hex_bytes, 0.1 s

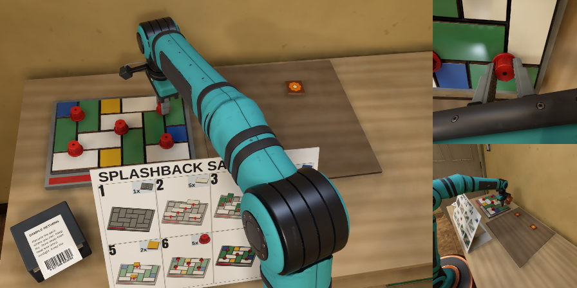R -90 836 733, 0 100 0, -43 0 90, 25. Base. Camera 884, 5 81 59, 100 -6 0

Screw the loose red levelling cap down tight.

7F78058017FD801AA1DAB800800800
